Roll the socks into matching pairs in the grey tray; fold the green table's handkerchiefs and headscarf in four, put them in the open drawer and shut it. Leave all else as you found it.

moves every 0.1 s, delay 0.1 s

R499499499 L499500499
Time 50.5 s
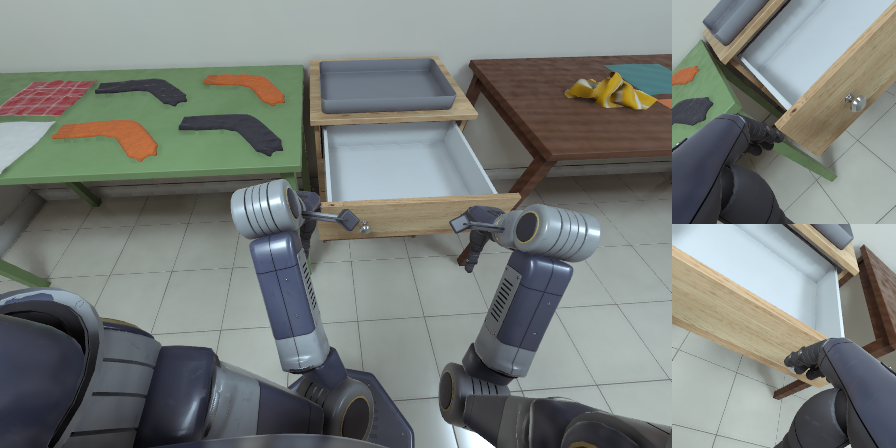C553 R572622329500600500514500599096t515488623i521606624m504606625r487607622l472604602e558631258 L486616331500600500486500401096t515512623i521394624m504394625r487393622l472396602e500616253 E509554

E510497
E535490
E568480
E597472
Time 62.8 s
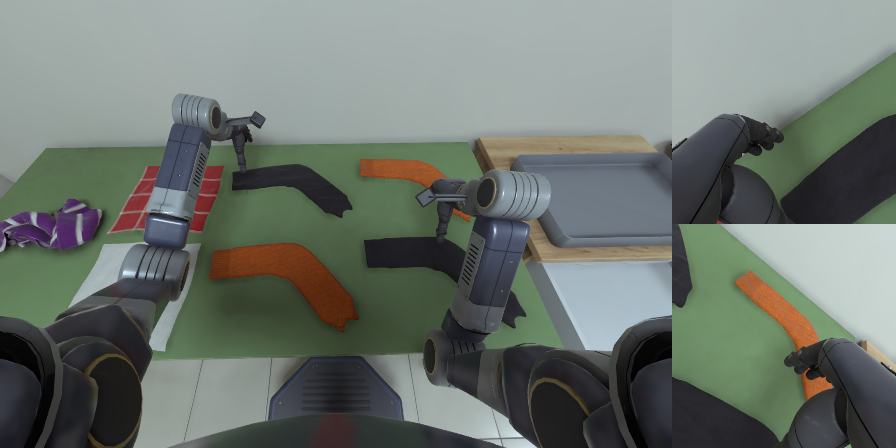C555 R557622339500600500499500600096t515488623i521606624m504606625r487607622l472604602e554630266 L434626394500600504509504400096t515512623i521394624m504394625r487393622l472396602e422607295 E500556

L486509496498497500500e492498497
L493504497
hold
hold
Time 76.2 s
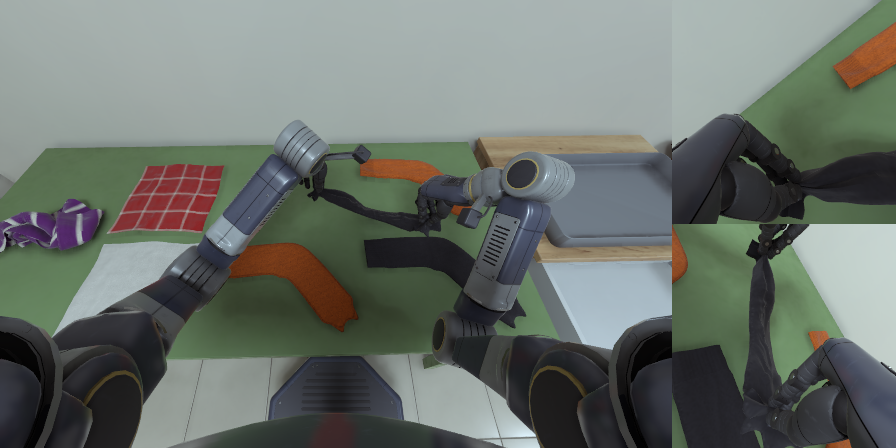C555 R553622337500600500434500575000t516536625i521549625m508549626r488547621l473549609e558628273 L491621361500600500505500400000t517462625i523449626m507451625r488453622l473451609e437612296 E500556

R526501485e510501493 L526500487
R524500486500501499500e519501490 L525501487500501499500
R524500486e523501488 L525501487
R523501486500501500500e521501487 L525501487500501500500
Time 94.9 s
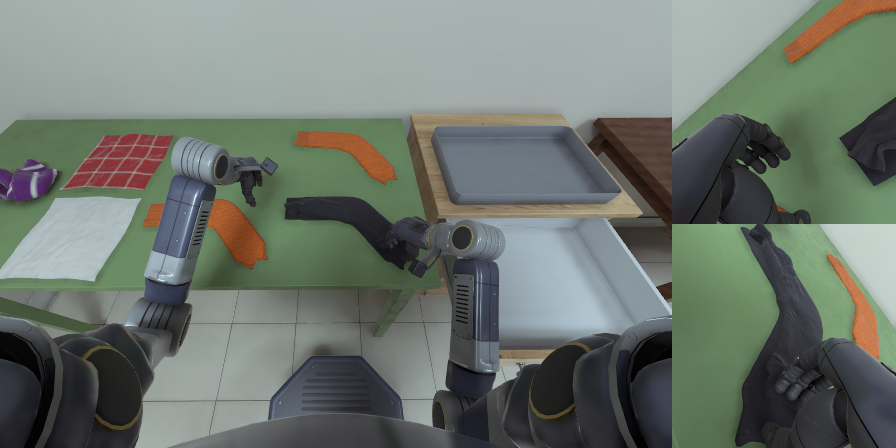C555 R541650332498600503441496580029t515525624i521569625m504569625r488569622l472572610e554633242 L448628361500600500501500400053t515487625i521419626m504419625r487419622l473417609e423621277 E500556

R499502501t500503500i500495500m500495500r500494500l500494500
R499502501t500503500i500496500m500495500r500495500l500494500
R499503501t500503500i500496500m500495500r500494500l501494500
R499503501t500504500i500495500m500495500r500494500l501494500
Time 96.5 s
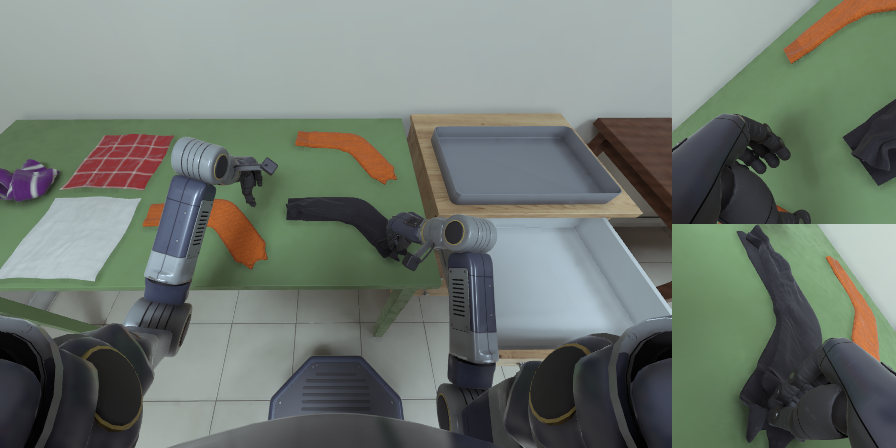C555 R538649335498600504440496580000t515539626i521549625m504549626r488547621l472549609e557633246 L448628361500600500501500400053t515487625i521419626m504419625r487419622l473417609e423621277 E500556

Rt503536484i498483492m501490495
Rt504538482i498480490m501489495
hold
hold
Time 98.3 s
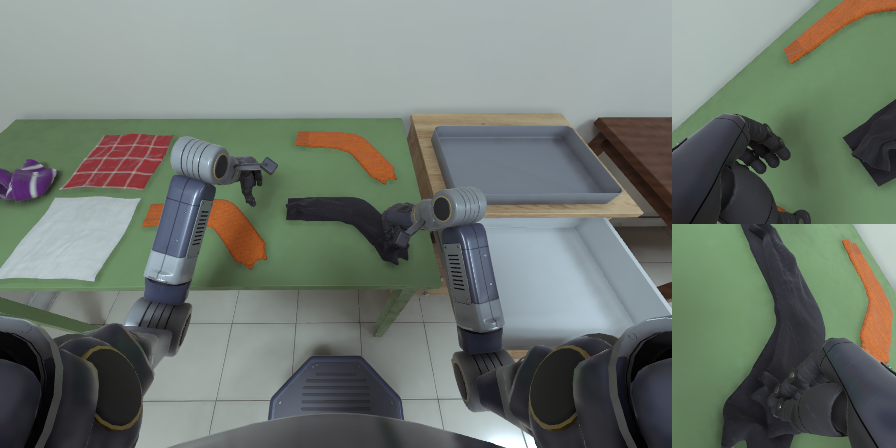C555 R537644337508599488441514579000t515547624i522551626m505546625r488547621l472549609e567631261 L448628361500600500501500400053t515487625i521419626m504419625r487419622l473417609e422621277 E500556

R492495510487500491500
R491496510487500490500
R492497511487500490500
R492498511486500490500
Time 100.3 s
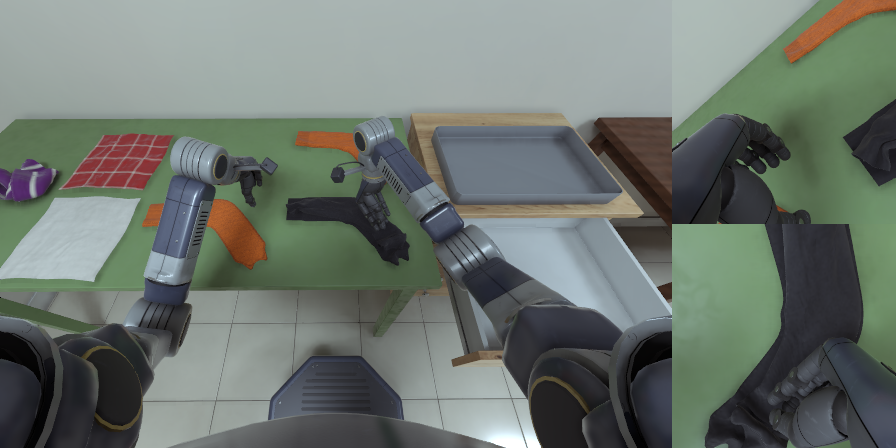C555 R529643347544567440460574554011t513534625i522560628m503560627r487562623l470562611e561606303 L448628361500600500501500400053t515487625i521419626m504419625r487419622l473417609e423621276 E500556

R507487491511500508500i499518497m501515497r501514498l502515497
R507491491511500509500i499510497m501505498r500505499l503507498
R507495490512500509500i500505498l502504499
R508497489513500509500
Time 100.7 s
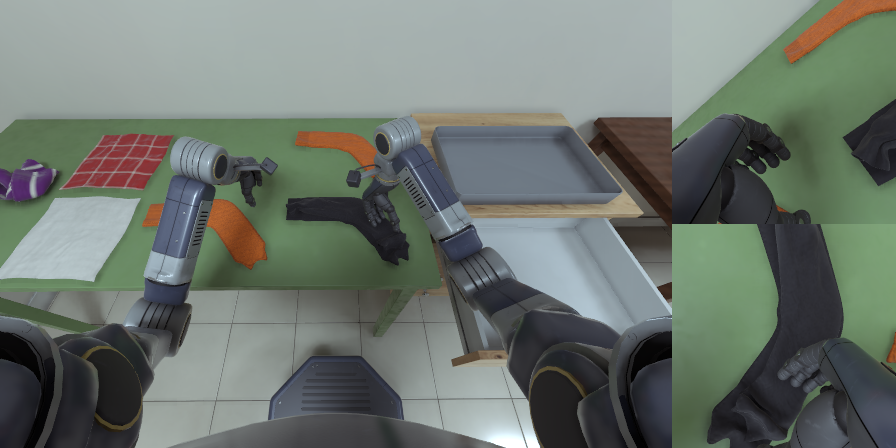C555 R531638344535581453452559565069t514504624i522588627m504588625r487589622l472588609e567613295 L448628361500600500501500400053t515487625i521419626m504419625r487419622l473417609e423621276 E500556

R508499488513500510500t501500501i499499499m500501500r500501500
R508501487513500510500
R509502487513500510500
R508502488514500510500t500501500
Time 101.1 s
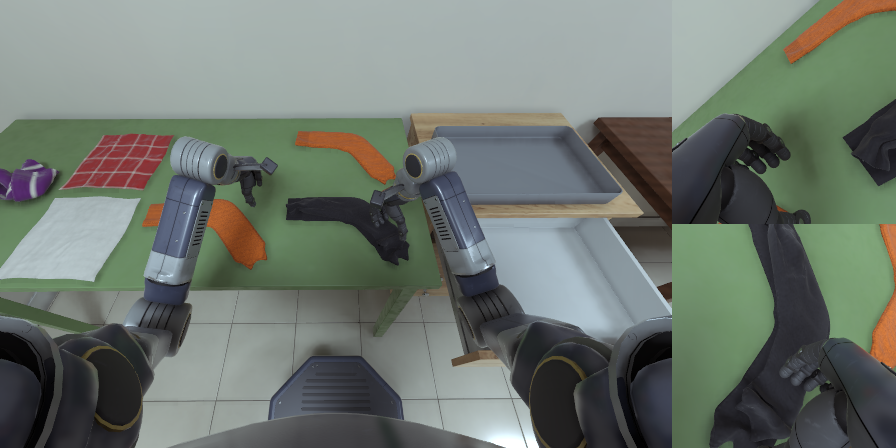C555 R534638340521593471444536575071t515503624i521589626m504590625r487590622l473590609e571622281 L448628361500600500501500400053t515487625i521419626m504419625r487419622l473417609e422621276 E500556

R507503489514500510500
R507504491513500509500
R506508492511500507500
R504513494508500506500
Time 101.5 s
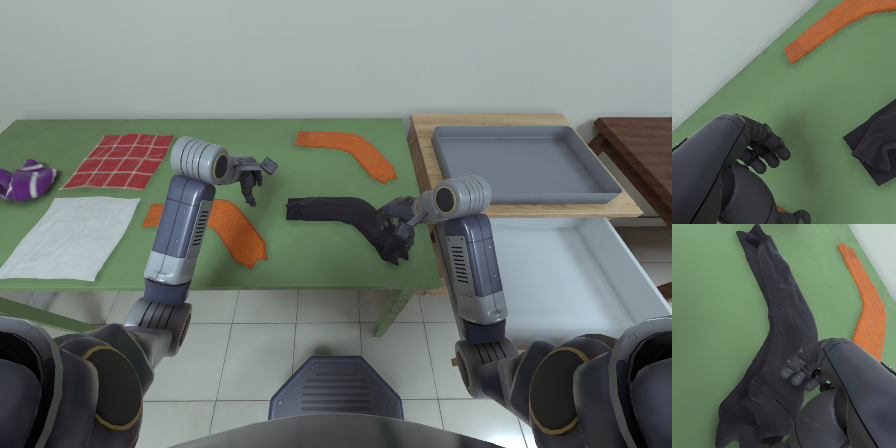C555 R537640336506599491441511580070t515504625i521589625m504590625r487590622l473590609e567630261 L448628361500600500501500400053t515487625i521419626m504419625r487419622l473417609e422621277 E500556

R502517496505500504500
R501518497504500502500
R501516498502500501500
R500512499
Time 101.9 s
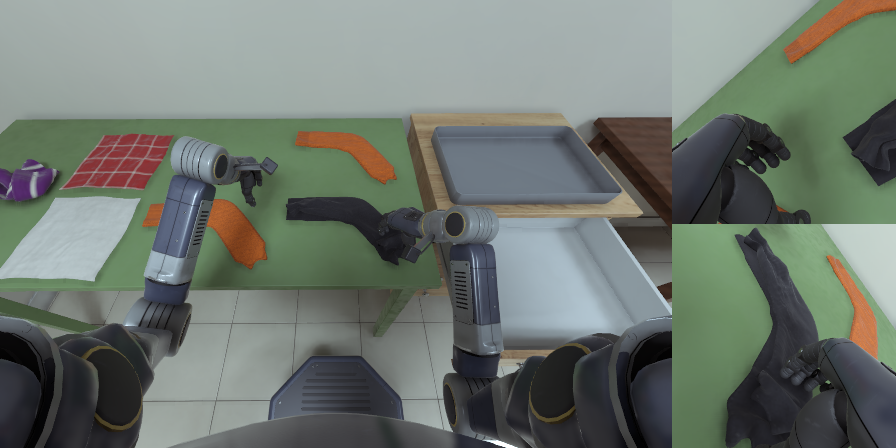C555 R538647335499600501441499580070t515504625i521589625m504590625r487590622l473590609e559633248 L448628361500600500501500400053t515487625i521419626m504419625r487419622l473417609e423621277 E500556

R500507499
hold
R500502499
Ri501501500
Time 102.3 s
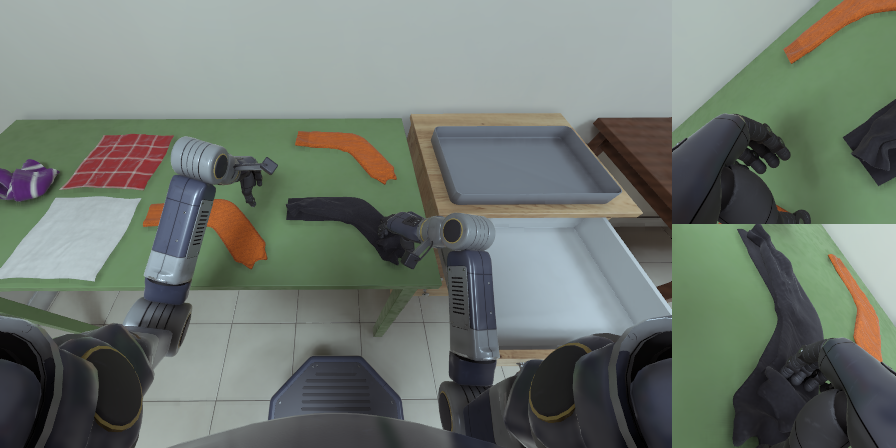C555 R538650335499600502440497580070t515504625i521589625m504590625r487590622l473590609e557633246 L448628361500600500501500400053t515487625i521419626m504419625r487419622l473417609e423621277 E500556

Rt500504500i501496500m500496501r500496500l499496500
Ri500495500m500495501r500495500l499496500
R499502500t500505500i500495500
Rt500504500i500495500m500495500r500495500l500501499
R500502500t500504500i500495500m500495500r500495500l499503498
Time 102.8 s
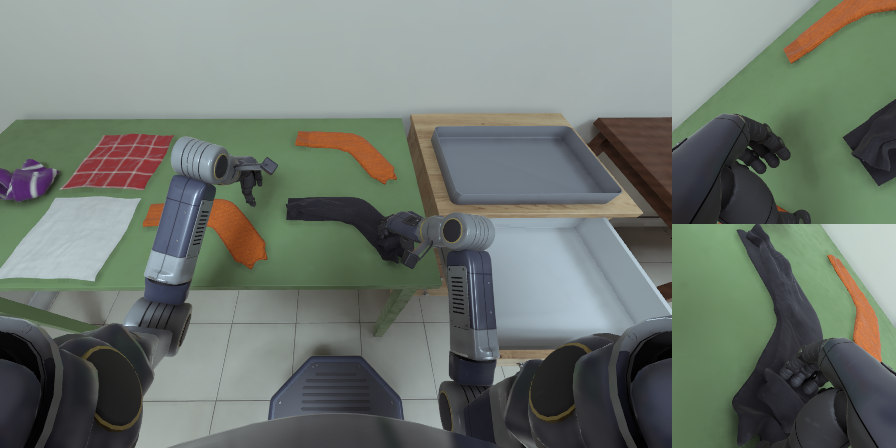C555 R538650336499600503440497580064t515508624i521586625m504586625r487586622l473583611e558633247 L448628361500600500501500400053t515487625i521419626m504419625r487419622l473417609e423621277 E500556

R500502500t500504500i500495500m500495500r500495500l499503498
R499502500t500504500i500495500m500495500r500495500l499508498
Rt500504500i500495500m500495500r500495500
R500502499t500504500i500495500m500495500r500495500
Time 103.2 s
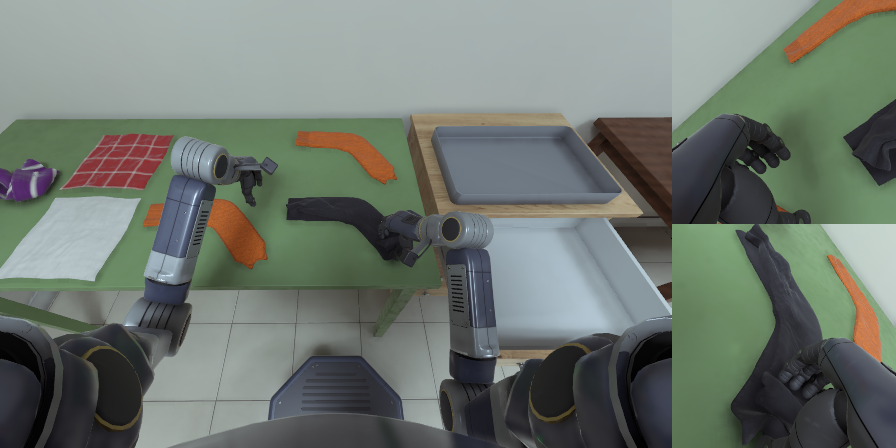C555 R537649336499600502440497580055t515512624i521582625m504582625r487580622l473584611e558633247 L448628361500600500501500400053t515487625i521419626m504419625r487419622l473417609e423621277 E500556

R499502500t500504500i500495500m500495500r500495500
Rt500504500i500495500m500495500r500495500
Rt500504500i500495500m500495500r500495500
R499502500t500504500i500495500m500496500r500495500
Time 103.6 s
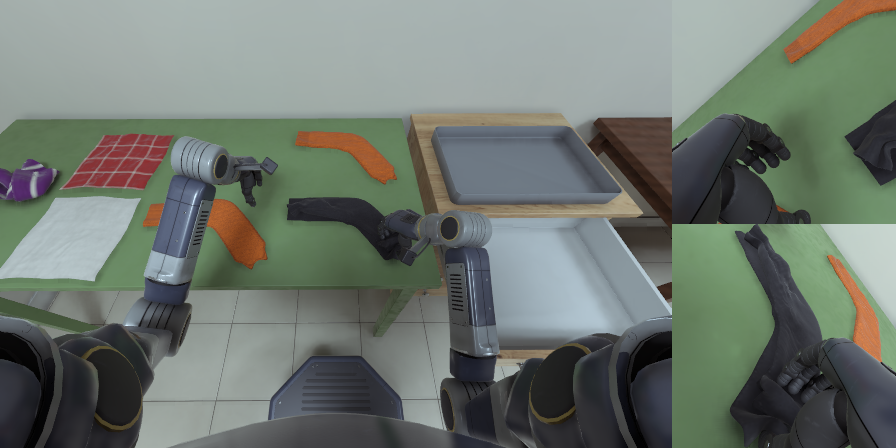C555 R537649337499600502440497580046t515517624i521577625m504577625r487574622l472590609e559633248 L448628361500600500501500400053t515487625i521419626m504419625r487419622l473417609e423621277 E500556

Rt499504500i500495500m500496500r500495500
Rt499504500i500495500m500496500r500494500
R500502500t500504500i500495500m500496500r500494500
R499502500t500504500i500495500m500496500r500494500
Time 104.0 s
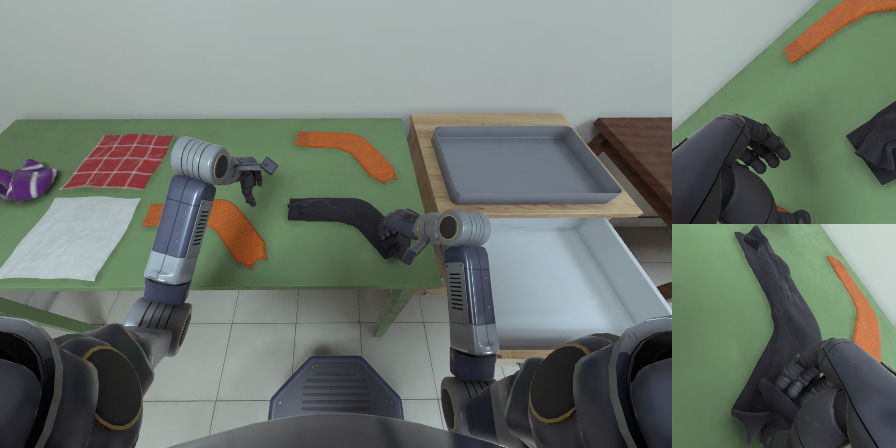C555 R537649337499600502440497580037t515521625i521573625m504573625r487568622l472590609e559633248 L448628361500600500501500400053t515487625i521419626m504419625r487419622l473417609e423621277 E500556

R499503500t500504500i500495500m500496501r500494500
Rt500504500i500495500m500496501r500494500
R500502499t500505500i500495500m500496500r500494500
R500503499t500505500i500494500m500495500r500494500
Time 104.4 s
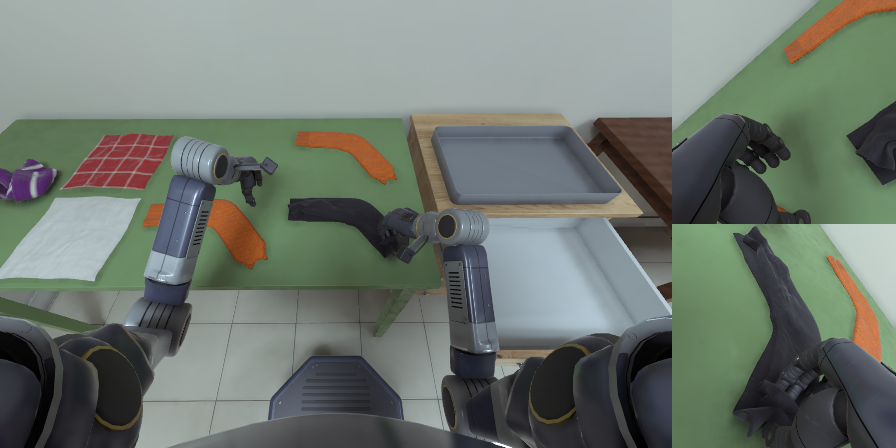C555 R536649338499600502440497580028t515525625i521568626m504568625r487560622l472590609e560633249 L448628361500600500501500400053t515487625i521419626m504419625r487419622l473417609e423621277 E500556

R499503500t500505500i500494500m500495500r500494500
Rt500505500i500494500m500495500r500494499
R500503499t500505500i500494500m500495500r500494499
R500503499t500505500i500493500m500495500r500494500
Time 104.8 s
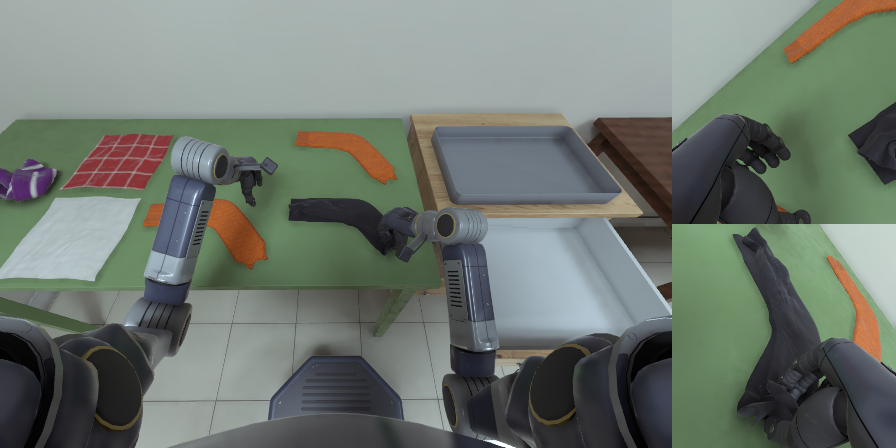C555 R536649339499600502440497580017t515531625i521563626m504563625r487553622l472590609e560633250 L448628361500600500501500400053t515487625i521419626m504419625r487419622l473417609e423621277 E500556

R500503499t500506500i500493500m500495500
Rt500507499i500492499m500495500r500497500
Rt500508499i500496499m500494500
Rt499504499m500494500
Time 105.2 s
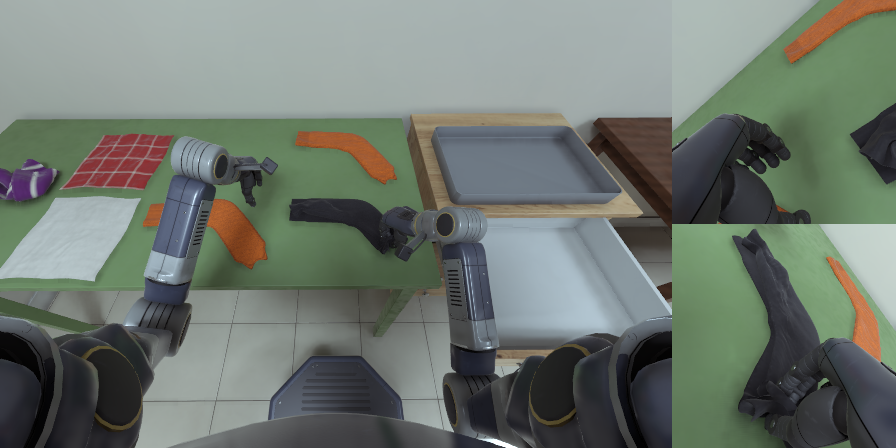C555 R536649339499600502440497580010t516533626i521557627m504558626r487548622l472590609e560633250 L448628361500600500501500400053t515487625i521419626m504419625r487419622l473417609e423621277 E500556

Rm500496499
Rt500514496i500492498m500497498r500500499
Rt502526491i499486495m500494496l501499500
Rt504536484i498480492m500491495
Rt504538482i498479491m500490495l501498501
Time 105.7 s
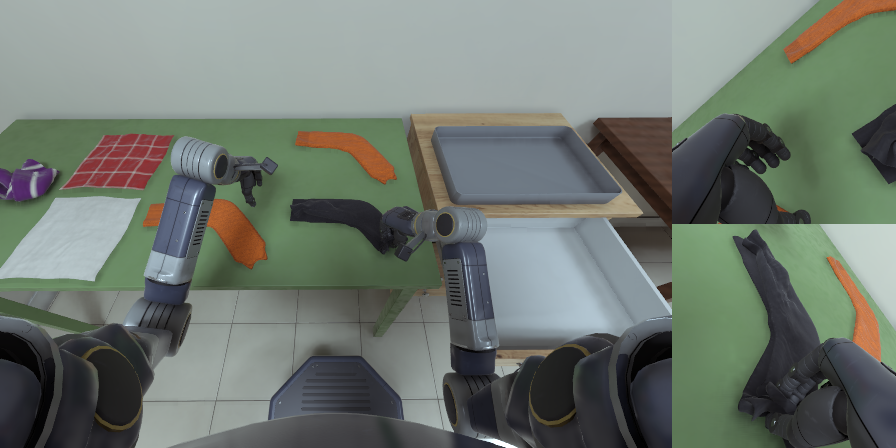C555 R536649339499600502440497580006t515535625i521555626m504556625r487549622l472590609e560633250 L448628361500600500501500400053t515487625i521419626m504419625r487419622l473417609e423621277 E500556

Rt504537482i496481491l500498501
Ri493483492
Ri496482491l500499500
Rl501500500
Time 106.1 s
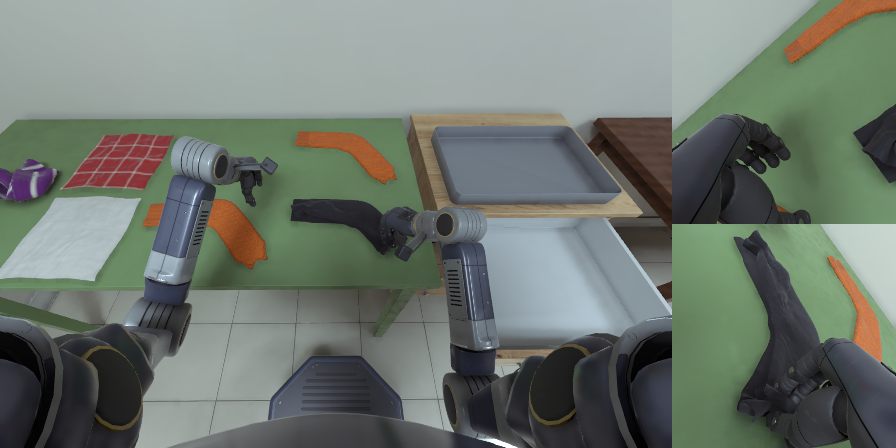C555 R536649339499600502440498580004t515535625i523553626m503555625r487550622l471588610e560633250 L448628361500600500501500400053t515487625i521419626m504419625r487419622l473417609e423621277 E500556

Ri497481491
hold
hold
R500498501496500498500
R499493502493500495500
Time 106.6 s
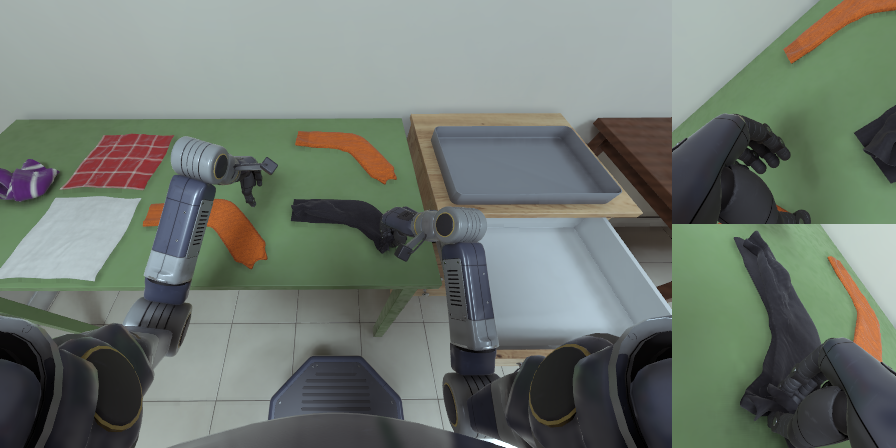C555 R536649339499600502440498580004t514536625i519554626m503555625r487550622l471588610e560633250 L448628361500600500501500400053t515487625i521419626m504419625r487419622l473417609e423621277 E500556

R497489503491500494500e522492532
R496487504490500493500
R496489506489500492500
R494491507488500491500
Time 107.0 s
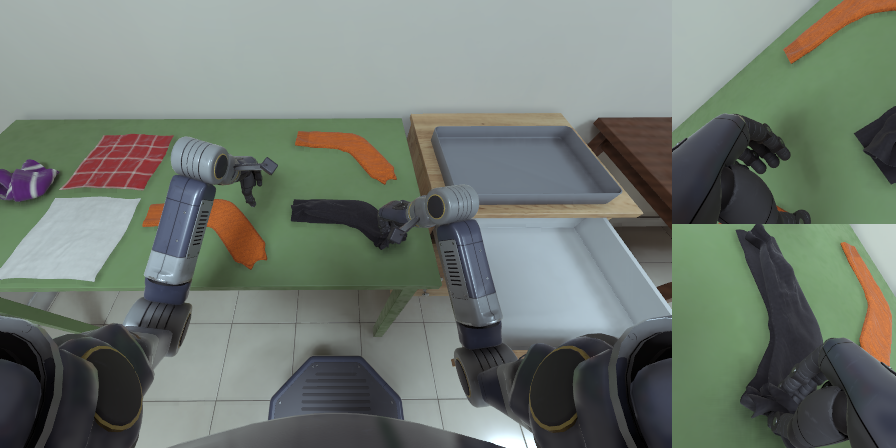C555 R535645340508599489441513579004t514536625i519554626m503555625r487550622l471588610e568630263 L448628361500600500501500400053t515487625i521419626m504419625r487419622l473417609e422621276 E500556

R493492509487500490500
R491494510486500490500m502491496
R490496511486500490500
R491498512486500490500
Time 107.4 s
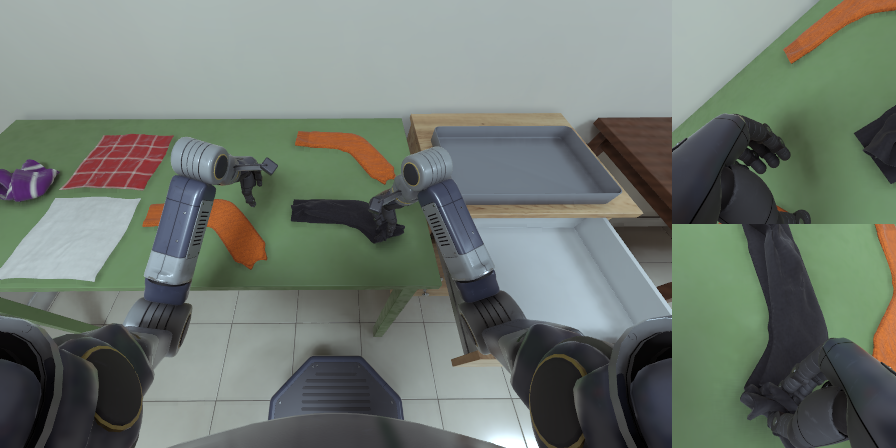C555 R532642343523593470445538574004t514536625i519554626m503555625r487550622l471588610e571621283 L448628361500600500501500400053t515487625i521419626m504419625r487419622l473417609e423621276 E500556

R492500511486500490500
R492502510487500490500
R492505509488500491500
R493507509489500492500
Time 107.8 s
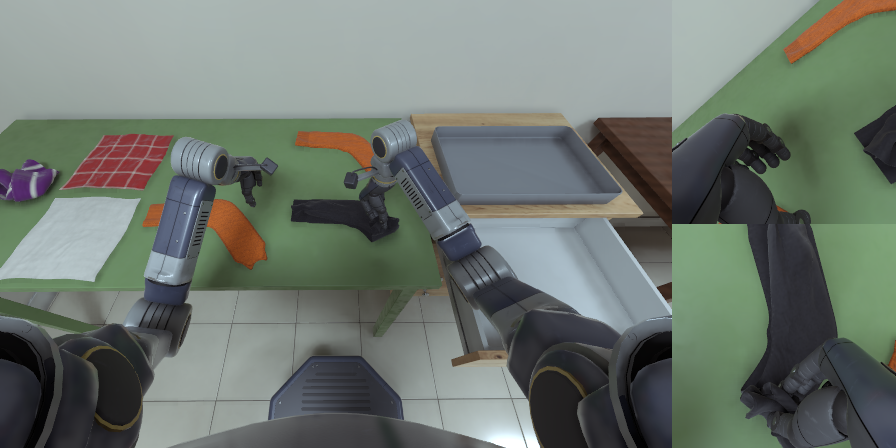C555 R529642348537579451453561563004t514535625i519553626m504555625r487550622l471588610e566610299 L448628361500600500501500400053t515487625i521419626m504419625r487419622l473417609e423621276 E500556

R494507508490500493500
R495507506492500494500
R498504503495500496500
R500501500
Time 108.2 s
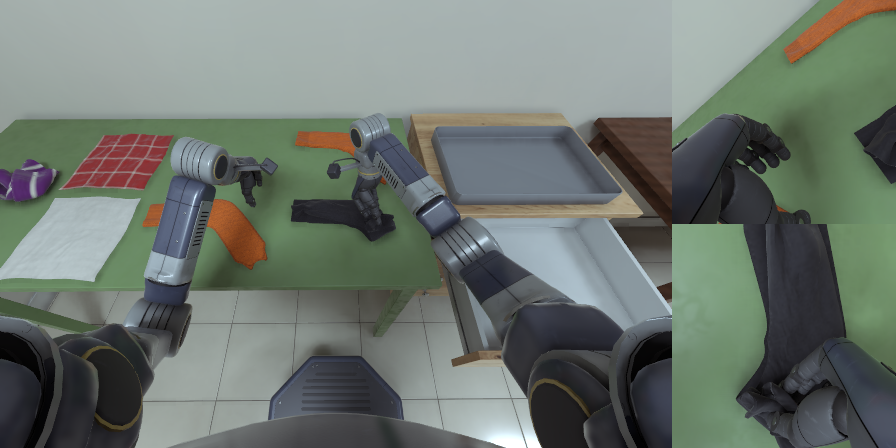C555 R526644351545565439461576552004t514535625i519553625m504555625r487549622l471588610e557602307 L448628361500600500501500400053t515487625i521419626m504419625r487419622l473417609e423621276 E500556

hold
hold
hold
hold
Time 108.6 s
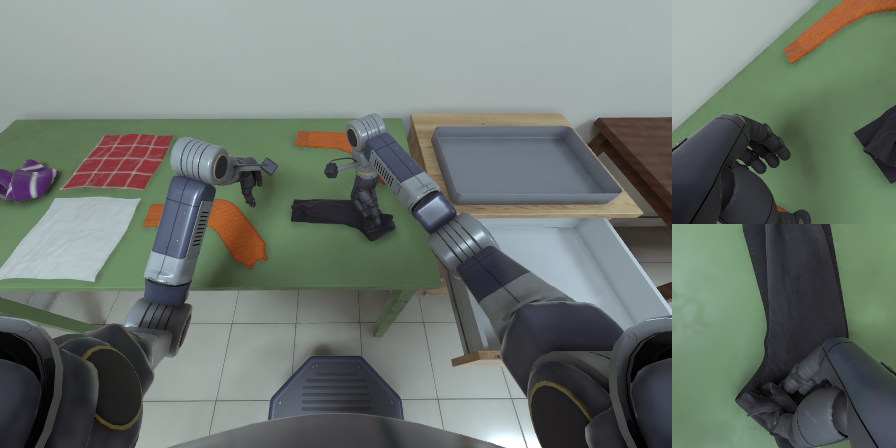C555 R526645351546564438462577551004t514535625i519553625m504555625r487549622l471588610e556601308 L448628361500600500501500400053t515487625i521419626m504419625r487419622l473417609e423621276 E500556

R499502501
R497504503499500499500
R496504505498500498500
R496505505498500499500
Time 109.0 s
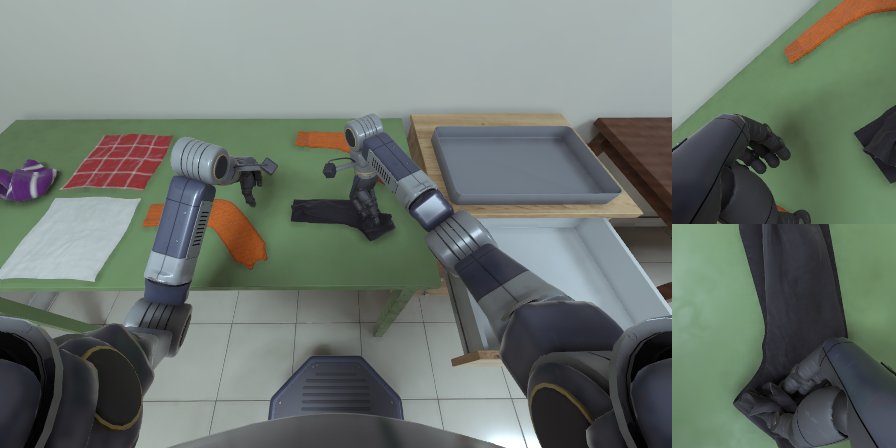C555 R525646353546563438463578551004t514535625i519553625m504555625r487549622l472585611e555600308 L448628361500600500501500400053t515487625i521419626m504419625r487419622l473417609e423621276 E500556

hold
hold
hold
hold
hold
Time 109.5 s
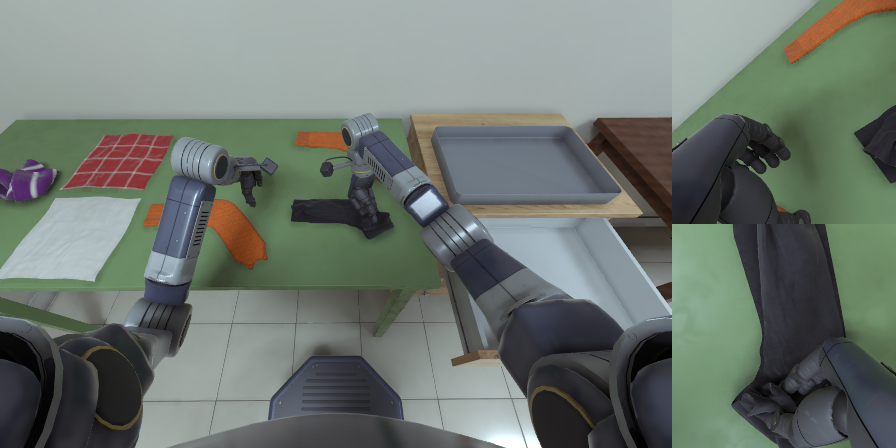C555 R524646354547562437464578551004t514535625i519553625m504555625r487549622l472581611e553598310 L448628361500600500501500400053t515487625i521419626m504419625r487419622l473417609e423621276 E500556

R499500500t505536483i500482492r501500500
R498498502t503524490i501492496m500499499r500504500l501503499
R498497503t501501497i500508499m500510500r500517501l502493500
R498496502t499487499i499518500m500512500r500520500l501492499
R498494502t500483500i499517500m500514500r500515500l500495499
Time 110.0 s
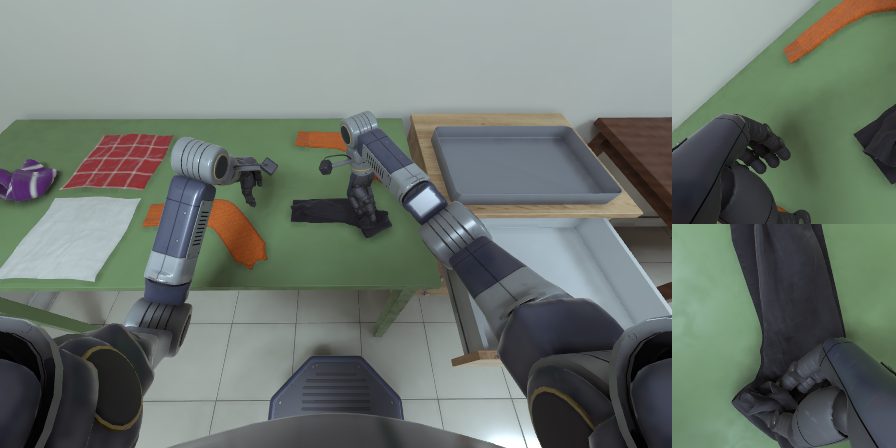C555 R523646355547562437463578550006t515536624i522556625m504559625r487555622l472581611e551597310 L448628361500600500501500400053t515487625i521419626m504419625r487419622l473417609e423621276 E500556

R498494502t500484500i500514500m500513500r501506499
R498495502501500501500t500494500i499507500m499511500r500505499l500500499
R497496503t500499500i500504500m499507500
R497496503501500501500i500499500
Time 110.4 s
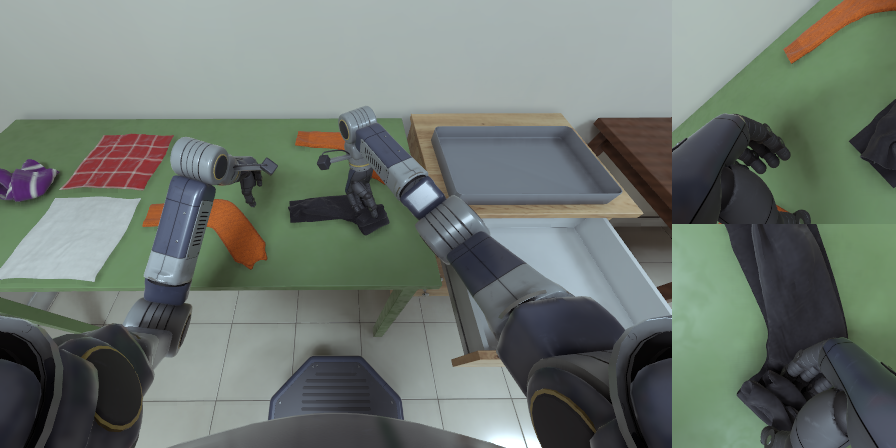C555 R522643356546562437463578550039t515520624i521574625m504574625r488570622l472576610e550595311 L448628361500600500501500400053t515487625i521419626m504419625r487419622l473417609e423621276 E500556

R497495503t500501500r500501500
R498495503501500501500m500498501
R498496503502499501500m501496500
R499494502504499503500m501495500
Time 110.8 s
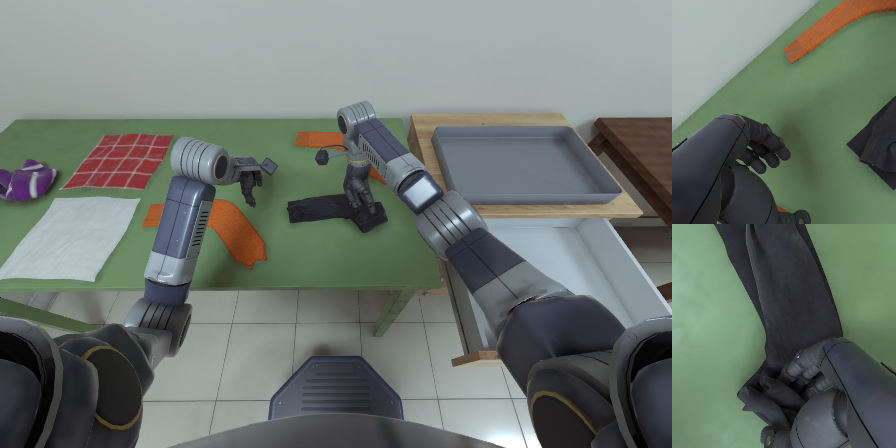C555 R521642358546564438462577551040t515521624i521573625m503577625r487573621l472575609e549593312 L448628361500600500501500400053t515487625i521419626m504419625r487419622l473417609e423621276 E500556

R499490500506498505500
R500489499508497506500
R500489499509497507500
R501489498510497508500
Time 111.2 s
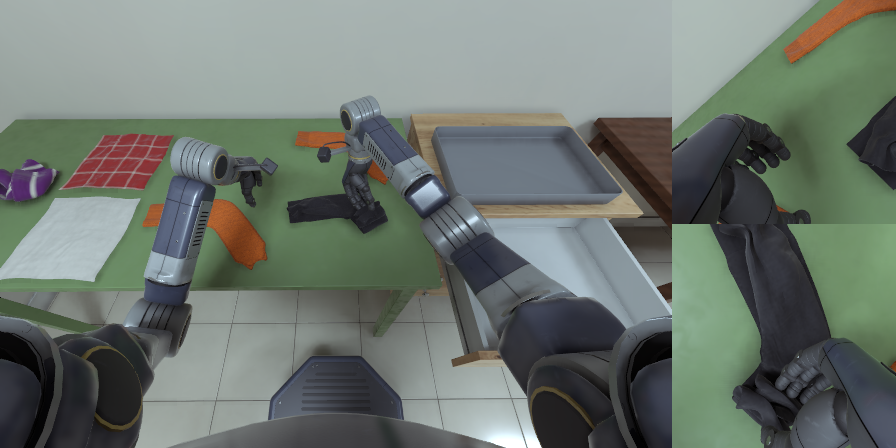C555 R520638359543572445455570556037t515521624i521573625m504573625r487573621l472575609e553596311 L448628361500600500501500400053t515487625i521419626m504419625r487419622l473417609e423621276 E500556

R502490497511497509500
R503491496511497509500
R503492496510497509500
R504493495510498510500
